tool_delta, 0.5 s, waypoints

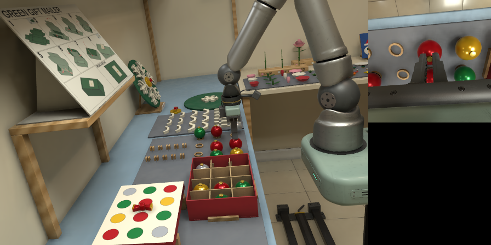R 116 473 1064, 0 100 0, -9 0 -100, 9. Base. Camera 551, -5 35 94, 99 14 0

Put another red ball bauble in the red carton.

R501549436500500500497
